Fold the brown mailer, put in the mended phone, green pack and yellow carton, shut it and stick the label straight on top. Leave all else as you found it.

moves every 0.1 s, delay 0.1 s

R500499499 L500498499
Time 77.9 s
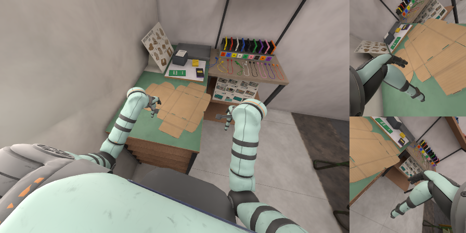C554 R559617329500600500531500595080t513490603i518589604m503590605e554618249 L470631355500600500469500405081t513510603i518411604m503410605e428619277 E519553

Re506500500
Re516500501
Re520500501
hold
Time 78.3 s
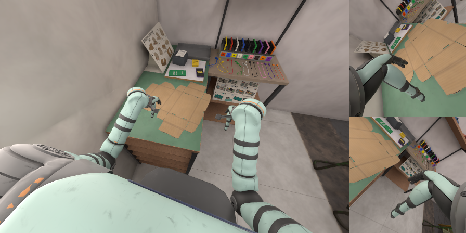C554 R559617329500600500531500595080t513490603i518589604m503590605e557618249 L470631355500600500469500405081t513510603i518411604m503410605e428619278 E519553

hold
hold
hold
B500499501
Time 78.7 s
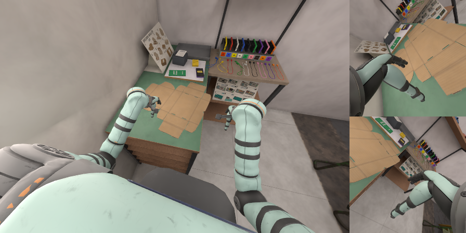C554 R559617329500600500531500595080t513490603i518589604m503590605e560618249 L470631355500600500469500405081t513510603i518411604m503410605e428619277 E519553

B501495506
B501489514
B502482523
B504475532
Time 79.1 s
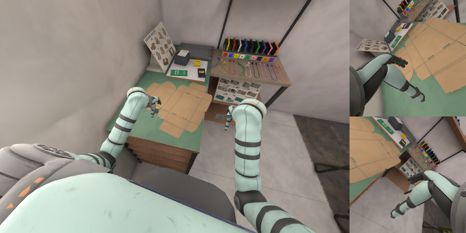C554 R560617329500600500531500595080t513490603i518589604m503590605e560618248 L470631355500600500469500405081t513510603i518411604m503410605e429619278 E519553

B505469539
R503499499 B505464547
B506459553
B508454559
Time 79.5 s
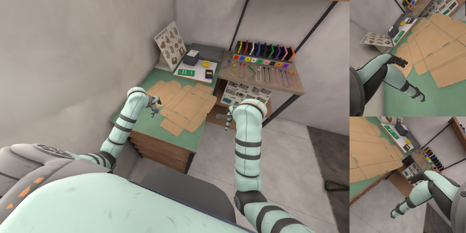C554 R560617329500600500531500595080t513490603i518589604m503590605e558618249 L470631355500600500469500405081t513510603i518411604m503410605e427619280 E519553

L501499499 B509450565
B510446571
B510443574
B511440577
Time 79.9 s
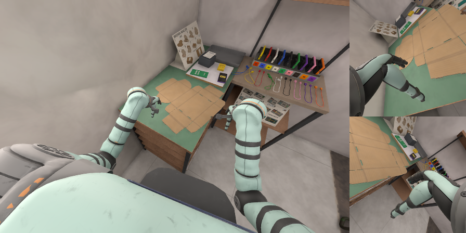C554 R560617330500600500531500595080t513490603i518589604m503590605e561618250 L470631356500600500469500405081t513510603i518411604m503410605e429619278 E519553

R501499499 B511438579
B511437581
B512438581
B512438580
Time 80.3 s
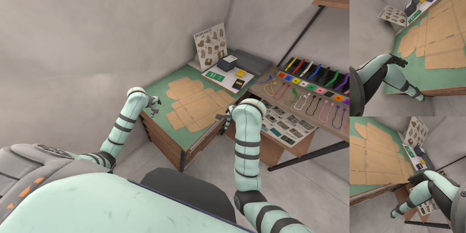C554 R559617330500600500531500595080t513490603i518589604m503590605e557618249 L470631356500600500469500405081t513510603i518411604m503410605e426619281 E519553

B511439579
B511440577
B511443574
B510446570
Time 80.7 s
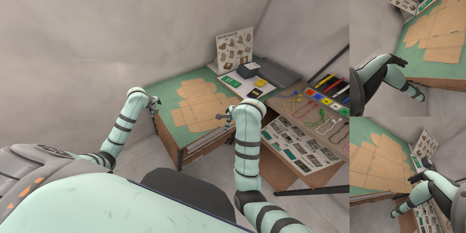C554 R559617330500600500531500595080t513490603i518589604m503590605e557618249 L470631356500600500469500405081t513510603i518411604m503410605e426619281 E519553

B509450565
B508454559
B506459553
B505464546
